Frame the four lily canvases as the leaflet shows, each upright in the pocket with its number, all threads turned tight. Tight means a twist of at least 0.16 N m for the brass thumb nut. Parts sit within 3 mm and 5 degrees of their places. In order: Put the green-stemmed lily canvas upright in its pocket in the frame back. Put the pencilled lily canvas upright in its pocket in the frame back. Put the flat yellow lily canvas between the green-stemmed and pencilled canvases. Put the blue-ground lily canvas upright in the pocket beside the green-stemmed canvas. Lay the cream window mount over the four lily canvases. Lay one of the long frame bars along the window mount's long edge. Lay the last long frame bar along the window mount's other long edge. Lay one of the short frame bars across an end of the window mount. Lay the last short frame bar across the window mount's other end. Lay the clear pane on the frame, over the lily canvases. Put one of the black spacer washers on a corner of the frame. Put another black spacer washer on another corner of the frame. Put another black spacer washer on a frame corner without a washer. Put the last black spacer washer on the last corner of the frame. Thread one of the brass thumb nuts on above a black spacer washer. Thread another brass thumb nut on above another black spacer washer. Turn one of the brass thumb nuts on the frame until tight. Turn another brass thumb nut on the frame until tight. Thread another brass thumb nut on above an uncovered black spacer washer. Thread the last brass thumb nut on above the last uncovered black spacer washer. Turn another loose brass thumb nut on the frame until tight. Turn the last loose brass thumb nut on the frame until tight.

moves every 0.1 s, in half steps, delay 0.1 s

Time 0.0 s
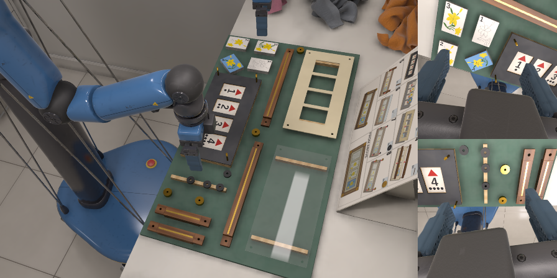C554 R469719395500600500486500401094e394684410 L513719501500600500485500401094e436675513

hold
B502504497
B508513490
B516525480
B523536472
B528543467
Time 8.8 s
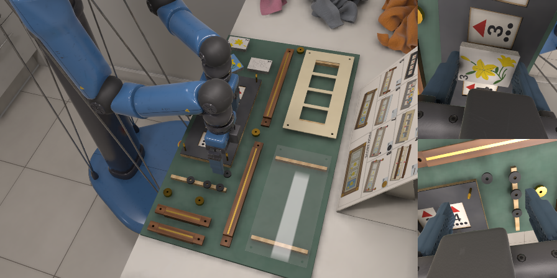C554 R482742405500600500468500405094e411707433 L478753449498600509405495532069e443704515

L490536480
L499524496
hold
hold
hold
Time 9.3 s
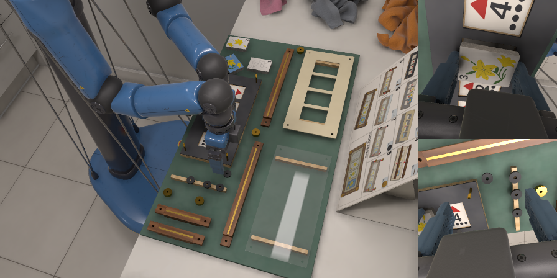C554 R482742406500600500468500405094e411707433 L477758446497600508405495532069e443703513

L500506500
L500510500
L498510501
L498508501
L499504498
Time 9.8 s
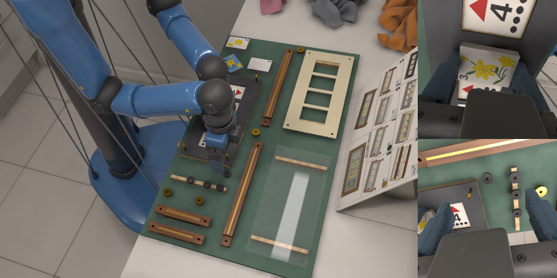C554 R482742405500600500468500405094e411707433 L477761446497600508405495532069e443703514

L501500497499500498500
L501502497492500497500
L500506500488500496500
L500504500488500498500
L500504500493500498500
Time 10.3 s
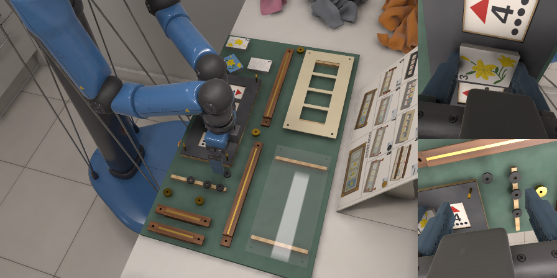C554 R482742406500600500468500405094e411707433 L477762446499600501405499532069e442705517

L500502500
L498500501499500498500
hold
hold
L500500500500500500510
hold
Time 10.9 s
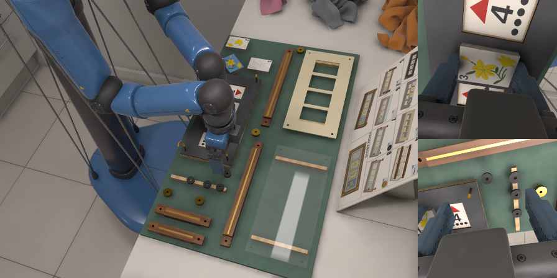C554 R482742405500600500468500405094e411707433 L477762446500600500405500532069e441705518

hold
hold
L501496502
L503480507
L509462518
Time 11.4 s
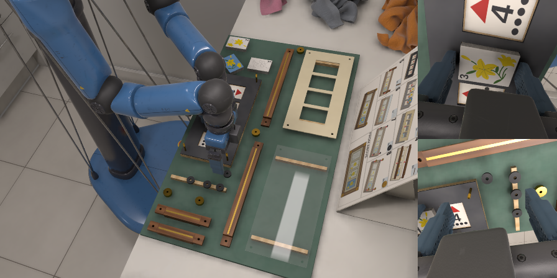C554 R482742405500600500468500405094e411707433 L477760447501600500405501532079e441705518

L528464549
L545478581
L557490600
L562496607
L562500607
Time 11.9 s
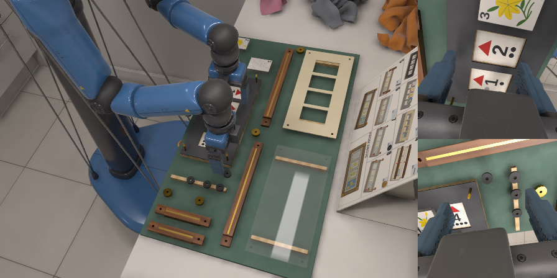C554 R482742406500600500468500405094e411707433 L490754468500600499405500532079e439708530

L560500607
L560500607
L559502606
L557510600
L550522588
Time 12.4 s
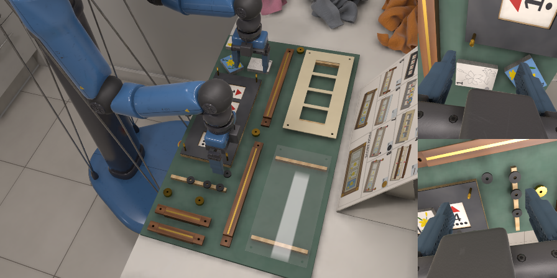C554 R482742405500600500468500405094e411707433 L506755497500600499405500532079e437709537

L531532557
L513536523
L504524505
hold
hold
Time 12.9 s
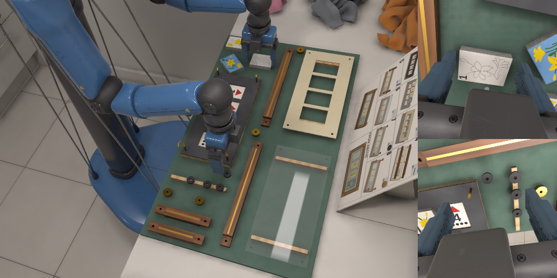C554 R482742405500600500468500405094e411707433 L510762505500600500405500532079e437709538

hold
hold
L501498502
L504490511500498500500
L509480522501496502500
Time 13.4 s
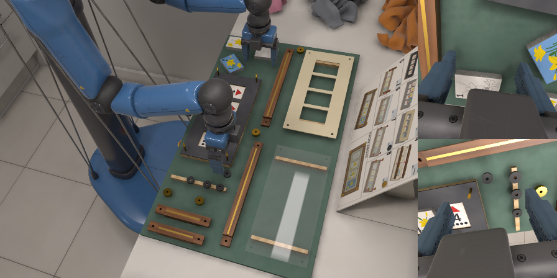C554 R482742405500600500468500405094e411707433 L511761506500600500405501532079e437709538

L519486542500494500500
L527498556500492500500
L520510546500494500500
L512518525500496500500
L504514509
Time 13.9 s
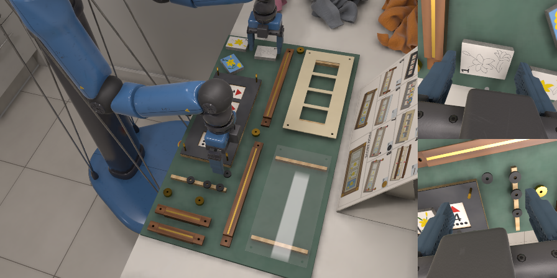C554 R482742406500600500468500405094e411707433 L516761517500600499404500526079e439708539

hold
hold
hold
L500508500
L500516500
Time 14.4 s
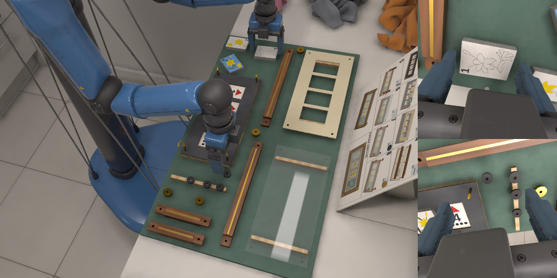C554 R482742405500600500468500405094e411707433 L516762517500600500404500526079e439708539

L500516500
L500512500502500499460
L500506500502500499460
L500502500500500500460
hold
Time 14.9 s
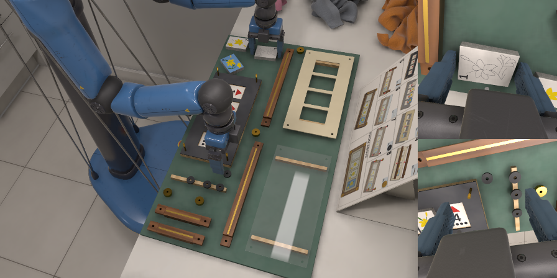C554 R482742405500600500468500405094e411707433 L516765517500600500404500526079e439708539

hold
L500498500500500500460
L500498500500500500490
L500498500500500500490
L498500501500500500490
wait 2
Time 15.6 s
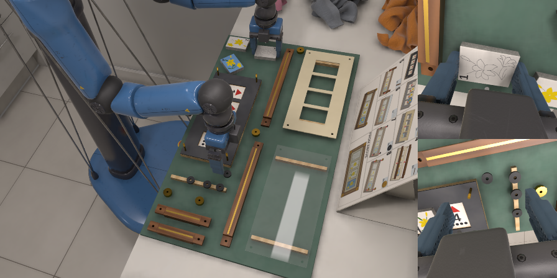C554 R482742405500600500468500405094e411707433 L516765517500600500404500526069e439708539

L500498500
hold
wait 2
L499476498
L494450491
L477432470503502501500
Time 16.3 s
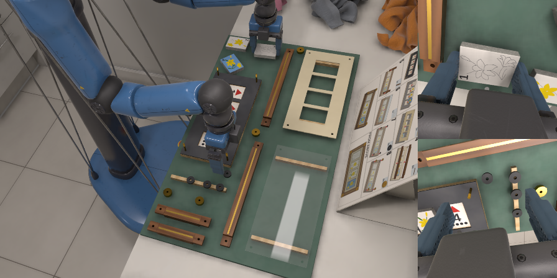C554 R482742406500600500468500405094e411707433 L515758515500600500404500526069e439708539

L459428445
L442452420503504503500
L429482403506504504500
L427496398506504504500
L427502398505504502500
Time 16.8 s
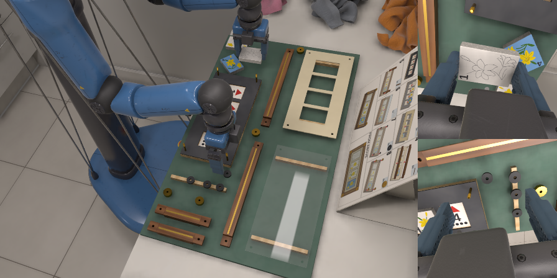C554 R482742405500600500468500405094e411707433 L499749494499600506404497529069e437709536

L432516404503504503500
L440532419503504503500
L463540450
L486540480
L496526495499500503500
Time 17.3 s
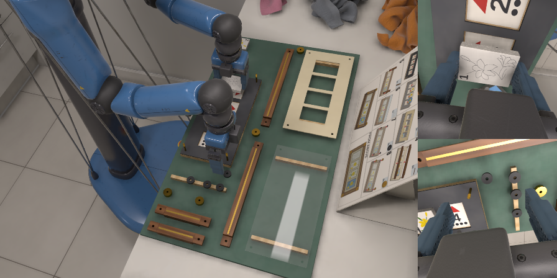C554 R482742405500600500468500405094e411707433 L487757477498600509405495532069e437708532

hold
hold
L500500500
L500502500
L500506500502500499500
L501510502
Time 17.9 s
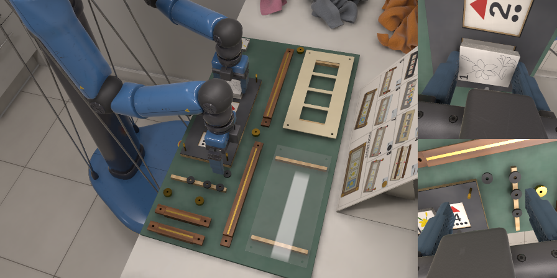C554 R482742405500600500468500405094e411707433 L487758477497600509405495532069e437708532

L501510502502500499500
L501508502
hold
L501502497499500498500
L499504498492500497500
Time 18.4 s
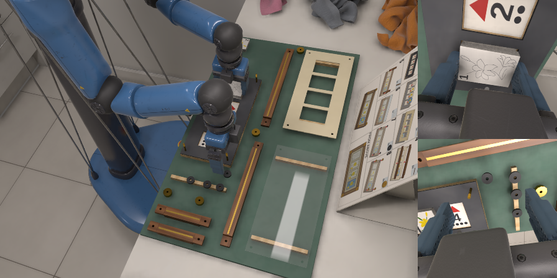C554 R482742405500600500468500405094e411707433 L487761477498600510405495532069e437708532

L498504501488500496500
L499504503488500498500
L499504503493500499500
L500502500
hold
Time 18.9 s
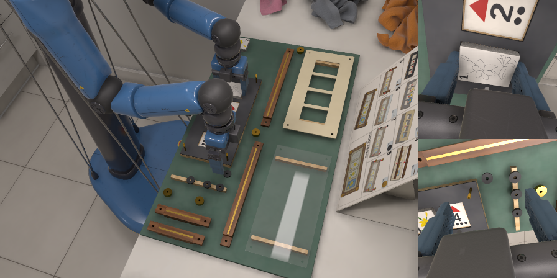C554 R482742406500600500468500405094e411707433 L487762477500600502405500532069e434709536

L500500500500500500500
L500500500
L500500500500500500510
hold
hold
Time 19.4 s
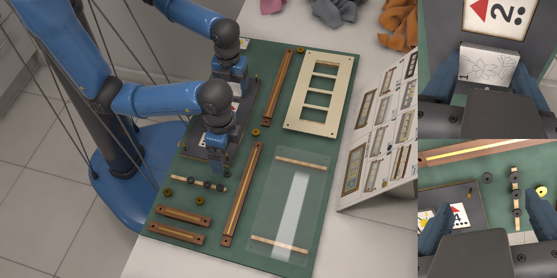C554 R482742405500600500468500405094e411707433 L487762477500600501405500532076e434709536

hold
L500496500
L501480502
L502462510
L503448535
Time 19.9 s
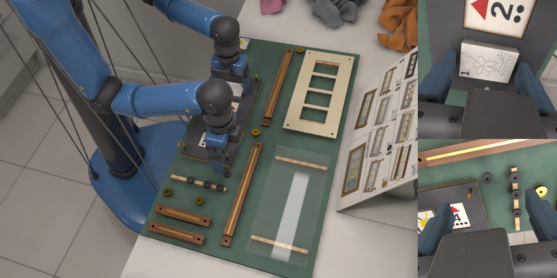C554 R482742405500600500468500405094e411707433 L487757478501600501405500532079e434709536

L506446564
L508466590
L510488606500500500500
L513498613
L513500613500500500500
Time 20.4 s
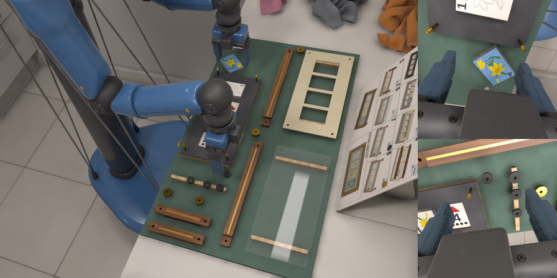C554 R482742406500600500468500405094e411707433 L490750502500600500405500532079e425709545

L511504614
L511510610
L508532591
L506554569500500500500
L502554538
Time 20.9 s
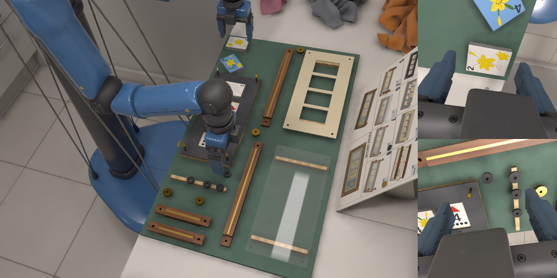C554 R482742405500600500468500405094e411707433 L493756528500600499405500532079e415708545

L501540514
L501522504
hold
hold
hold
L500508500
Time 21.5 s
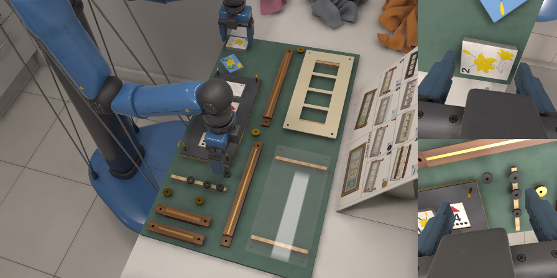C554 R482742405500600500468500405094e411707433 L493762530500600500405500532079e414708545

L500516500
L500516500
L500512500500502500460
L500506500500502500460
L500502500500500500460
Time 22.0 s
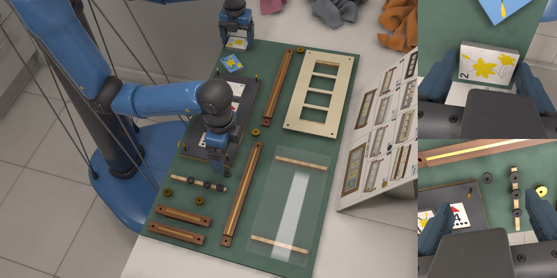C554 R482742405500600500468500405094e411707433 L493765530500600500406500533079e414708545

hold
L500500500500500500490
L498500501500500500490
L498500501500500500490
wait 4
L499478498
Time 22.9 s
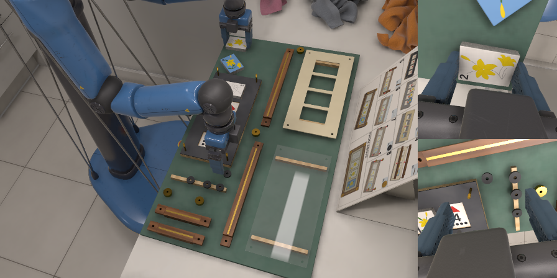C554 R482742405500600500468500405094e411707433 L493765530500600500405500533069e414708545

L499456492
L496438469502500499500
L490430444503500501500
L486450415503500503500
L484478394
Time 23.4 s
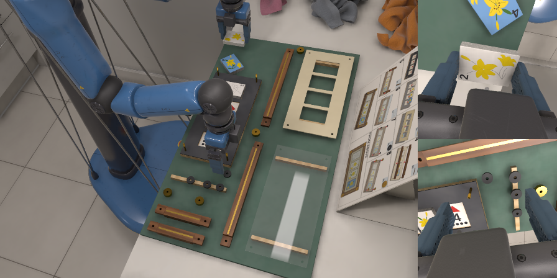C554 R482742406500600500468500405094e411707433 L491751518500600502405499532069e418708546

L482492384503500501500
L481498383503500501500
L481500383501500504500
L482500384501500504500
L481500383503500501500
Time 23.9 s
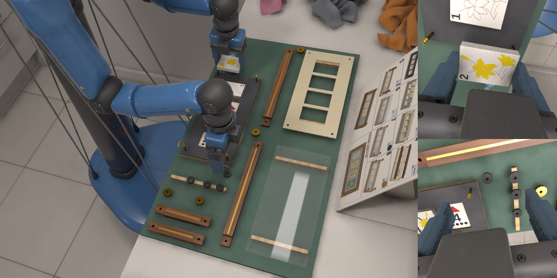C554 R482742405500600500468500405094e411707433 L486750486499600506405497533069e432709539

L480504385503500501500
L483516397503498503500
L485530413
L492538447
L496536480
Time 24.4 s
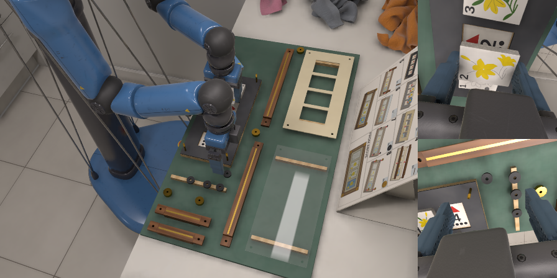C554 R482742405500600500468500405094e411707433 L482755462498600509405495532069e441706524

L499522496
hold
hold
L500500500
L500502500
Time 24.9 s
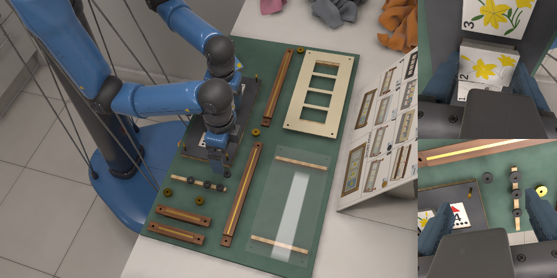C554 R482742405500600500468500405094e411707433 L482758461497600508405495532069e441707524

L501506502500502500500
L501508502
L501508502
L501508502
L500506500
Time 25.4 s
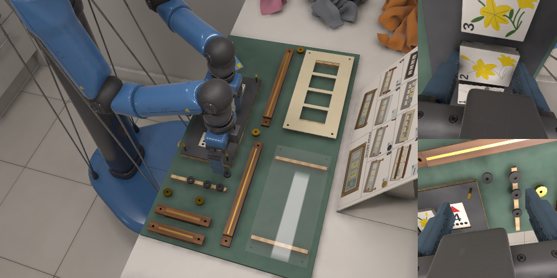C554 R482742405500600500468500405094e411707433 L482761462497600508406495532069e441707524

L501502497
L501502497495500498500
L500504500488500496500
L499504503488500496500
L501504502492500497500
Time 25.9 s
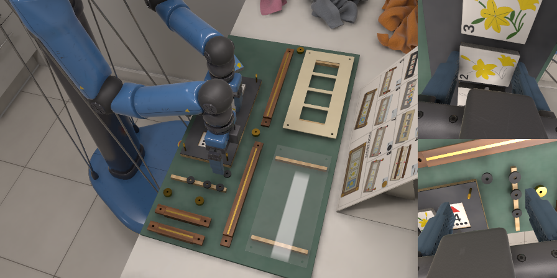C554 R482742405500600500468500405094e411707433 L482761462500600502406499533069e439707527

L500502500
hold
hold
L500502500500500500510
hold
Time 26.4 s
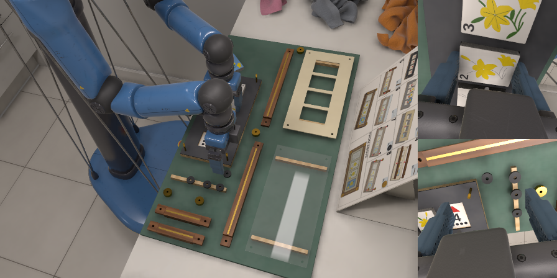C554 R482742405500600500468500405094e411707433 L482762462500600500406500533069e438708528

hold
L500500500
hold
hold
L499488503500498500500
L500468504500492500500
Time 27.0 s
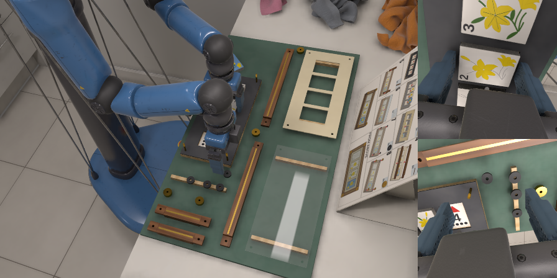C554 R482742405500600500468500405094e411707433 L482762462500600500405500533079e438708528

L503462518500470500500
L506470543500438500500
L507484562500412500500
L508494568500400500500
L507500571500396500500
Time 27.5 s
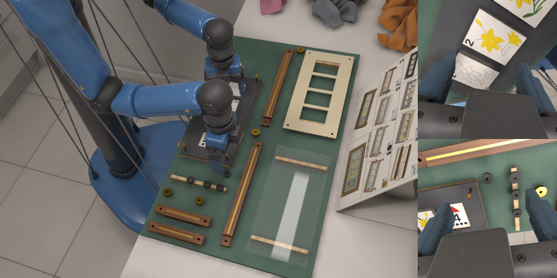C554 R482742405500600500468500405094e411707433 L483754472500600500402500480079e434709536

L508500570500396500500
L508500570500396500500
L508500570502394499500
L508500570502394499500
L508500568500396500500
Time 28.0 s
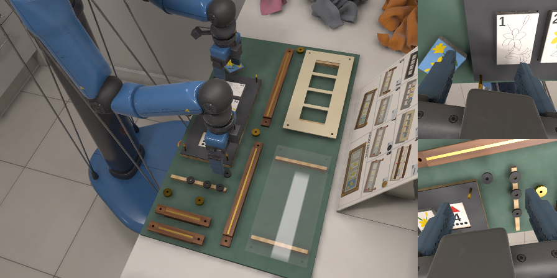C554 R482742405500600500468500405094e411707433 L486754492500600500466500406079e426709545

L507506566500400500500
L507516560500410500500
L504528543502434499500
L503534523502466499500
L501530508
